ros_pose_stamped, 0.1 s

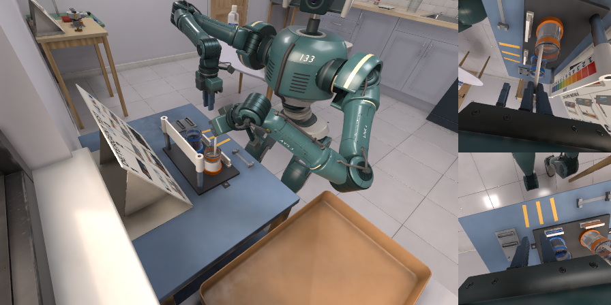R 335 -173 146, 0 0 -100, 9 100 0, 22. L 440 -4 178, -5 -71 -70, 100 -8 0, 7. Base. Camera 818 429 599, -53 -52 -67, -74 67 7
right_pose: {position: {x: 0.3353, y: -0.1734, z: 0.1458}, orientation: {x: -0.046, y: -0.999, z: 0.002, w: 0.001}}
right_gripper: {position: 0.0225}
left_pose: {position: {x: 0.4398, y: -0.0042, z: 0.1781}, orientation: {x: 0.679, y: 0.625, z: -0.282, w: 0.262}}
left_gripper: {position: 0.0068}
base: {forward: 0.0000, left: 0.0000, turn_left: 0.000}

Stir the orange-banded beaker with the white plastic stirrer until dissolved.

right_pose: {position: {x: 0.3355, y: -0.1735, z: 0.1454}, orientation: {x: -0.046, y: -0.999, z: 0.002, w: 0.001}}
left_pose: {position: {x: 0.4575, y: 0.0131, z: 0.1781}, orientation: {x: 0.680, y: 0.624, z: -0.284, w: 0.260}}
left_gripper: {position: 0.0000}
base: {forward: -0.0002, left: 0.0001, turn_left: 0.000}
